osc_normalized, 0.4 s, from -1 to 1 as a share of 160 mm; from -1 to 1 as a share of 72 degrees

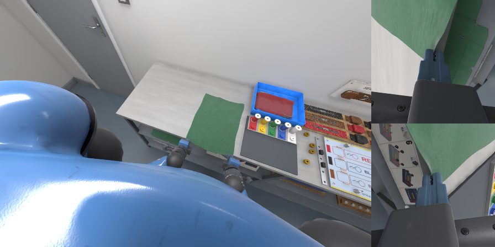R 343 -153 837, 72 0 -70, 70 0 72, 2. L 343 109 837, 72 0 -69, -69 0 -72, 2. Base. Camera 91 23 1564, 44 17 -88, 36 -93 0

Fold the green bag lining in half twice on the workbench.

[0.020, -0.002, 0.031, 0.002, 0.005, 0.000, 1.00, 0.015, -0.003, 0.030, 0.002, 0.004, 0.000, 1.00, 0.000, 0.000, 0.000]
